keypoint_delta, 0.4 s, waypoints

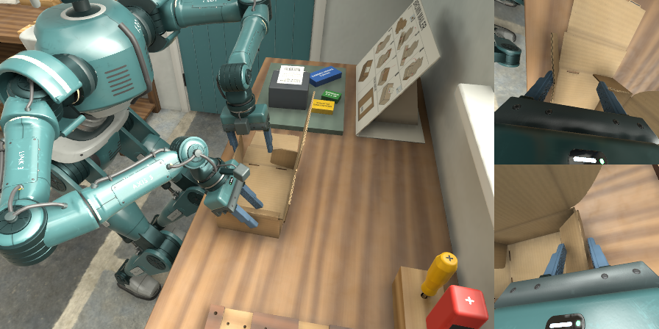R -7 623 501, 59 80 -9, -25 7 -97, 42. L -7 618 717, 17 98 -3, 96 -17 -20, 81. Base. Camera 1430, -2 69 73, 100 4 0

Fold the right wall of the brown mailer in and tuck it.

R503513497487506450507498529 L501501500494501501503499499 B500500500
